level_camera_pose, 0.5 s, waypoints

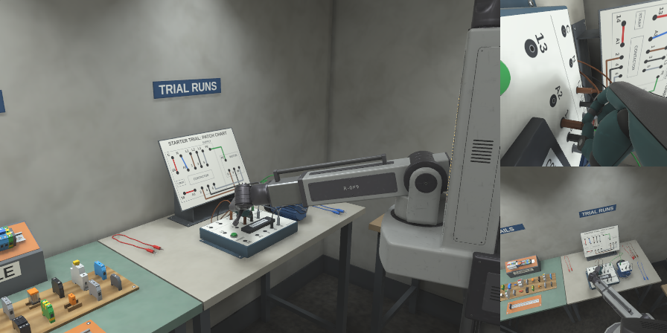R -20 595 1466, 46 71 53, -71 -7 70, 0, tips 14 45 99, 20 54 102, 7 33 70, -7 29 64, -17 31 57. Base. Camera 667, 0 26 97, 100 1 0
R495649617546571553429493570000t500500500i500500500m500500500r500500500l500500500 B500500500

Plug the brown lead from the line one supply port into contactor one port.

R495648616546571553429494570000t502490504i499509502m500501511r499501510l500501508
